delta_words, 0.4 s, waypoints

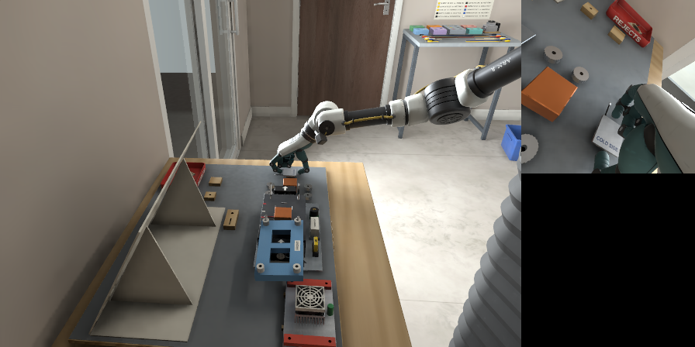R 78 629 1027, 0 100 0, -100 0 9, 30, tips 16 16 107, 16 78 107, 6 43 74, -10 40 66, -21 39 59. Base. Camera 1466, -1 52 85, 100 2 0

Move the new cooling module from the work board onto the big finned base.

R left 1 up 1 away 1 tipaway 0 close 11t500507499i500493500m500500500r500500499l500500500 B500500500
